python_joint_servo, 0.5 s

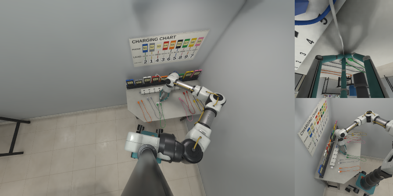R joints 78 32 -99 97 108 -76 -154, 441 -47 14, -45 22 -87, -77 -59 25, 1, tips 0 -6 198, 6 3 199, -7 3 198. Torso joints 431. Base. Camera 38 4 1081, 35 7 -93, 20 -98 0
arm.servo_j([1.368, 0.567, -1.733, 1.693, 1.892, -1.330, -2.696])
arm.gripper.move(0.001)
arm.move_thumb(0.000, -0.006, 0.198)
arm.move_index(0.006, 0.003, 0.199)
arm.move_middle(-0.007, 0.003, 0.198)
torso.move(0.431)
base.move(0.000, 0.000, 0.000)

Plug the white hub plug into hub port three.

arm.servo_j([1.365, 0.553, -1.721, 1.626, 1.901, -1.357, -2.744])
arm.gripper.move(0.000)
arm.move_thumb(0.000, -0.005, 0.197)
arm.move_index(0.001, 0.001, 0.197)
arm.move_middle(0.000, 0.001, 0.196)
